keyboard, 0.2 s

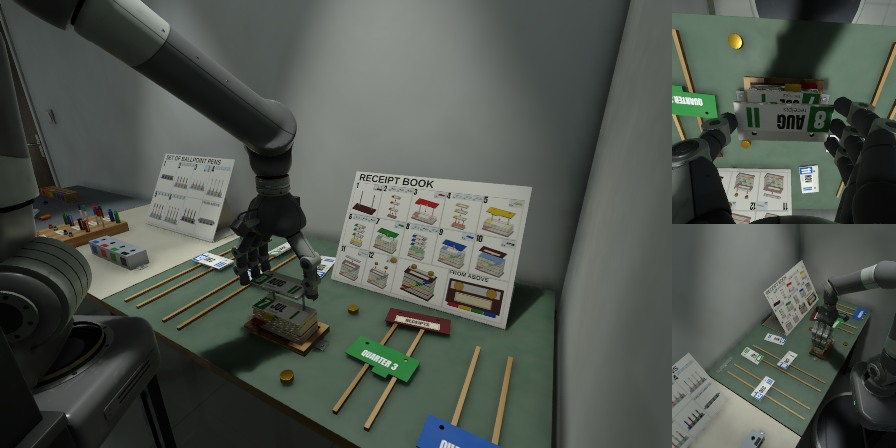R -118 323 574, -1 100 0, -84 -1 54, 121, tips 0 -73 176, 30 71 178, 0 71 178, -30 71 178. Base. Camera 449, -1 35 94, 100 3 0

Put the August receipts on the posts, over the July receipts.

> a1 f3 x15
